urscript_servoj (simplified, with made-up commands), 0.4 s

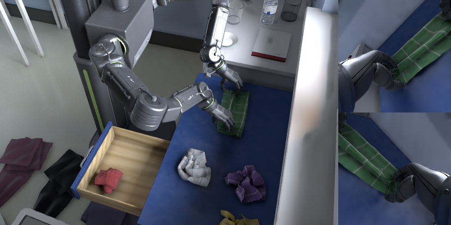R joints 95 43 -121 117 35 -59 95, 513 -140 135, 5 0 -100, 100 5 5, 44, tips 13 11 104, 18 68 105, 4 68 105, -10 68 102, -24 70 92. L joints 103 21 -130 113 41 -62 115, 505 53 135, 5 0 -100, -100 0 -5, 44, tips 12 -11 104, 18 -68 105, 3 -68 105, -11 -68 102, -23 -70 92. Torso joints 564. Base. Camera 606 -992 1217, -23 60 -77, 95 32 -3
right: servoj([1.6643, 0.7491, -2.1155, 2.0410, 0.6100, -1.0305, 1.6556])
right: rq_move(115)
right: set_thumb([0.013, 0.011, 0.104])
right: set_index([0.018, 0.068, 0.105])
right: set_middle([0.004, 0.068, 0.105])
right: set_ring([-0.010, 0.068, 0.102])
right: set_little([-0.024, 0.070, 0.092])
left: servoj([1.7982, 0.3609, -2.2614, 1.9743, 0.7211, -1.0864, 2.0084])
left: rq_move(115)
left: set_thumb([0.012, -0.011, 0.104])
left: set_index([0.018, -0.068, 0.105])
left: set_middle([0.003, -0.068, 0.105])
left: set_ring([-0.011, -0.068, 0.102])
left: set_little([-0.023, -0.070, 0.092])
set_torso([0.564])
set_base([0.000, 0.000, 0.0000])

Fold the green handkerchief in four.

right: servoj([1.6818, 0.7491, -2.1176, 2.0512, 0.6833, -1.0337, 1.6231])
right: set_index([0.018, 0.067, 0.105])
right: set_ring([-0.011, 0.067, 0.103])
right: set_little([-0.023, 0.070, 0.092])
left: servoj([1.7754, 0.3919, -2.2200, 1.9857, 0.7604, -1.0907, 1.9512])
left: set_thumb([0.013, -0.010, 0.104])
set_torso([0.566])
set_base([0.000, 0.000, -0.0002])
